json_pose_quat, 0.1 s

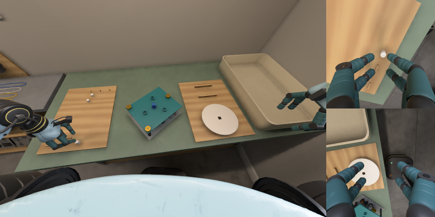R 314 -421 1039, 0 -1 -100, -100 -1 0, 63, tips 19 -40 131, 19 40 131, -19 40 131, -19 -40 131. L 259 435 871, 0 -1 -100, -87 -49 0, 24, tips 19 20 131, 19 -20 131, -19 -20 131, -19 20 131. Base. Camera 121 3 1351, 55 2 -83, 4 -100 0
{"right": {"position": [0.314, -0.421, 1.039], "rotation": [0.002, 0.711, -0.703, 0.003], "gripper": 0.063, "thumb": [0.019, -0.040, 0.131], "index": [0.019, 0.040, 0.131], "middle": [-0.019, 0.040, 0.131], "ring": [-0.019, -0.040, 0.131]}, "left": {"position": [0.259, 0.435, 0.871], "rotation": [0.003, 0.862, -0.507, 0.005], "gripper": 0.024, "thumb": [0.019, 0.020, 0.131], "index": [0.019, -0.020, 0.131], "middle": [-0.019, -0.020, 0.131], "ring": [-0.019, 0.020, 0.131]}, "base": [0.000, 0.000, 0.000]}

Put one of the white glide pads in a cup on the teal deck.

{"right": {"gripper": 0.064, "thumb": [0.019, -0.041, 0.131], "middle": [-0.019, 0.041, 0.131]}, "left": {"position": [0.242, 0.449, 0.860], "rotation": [0.000, 0.880, -0.476, 0.000]}}
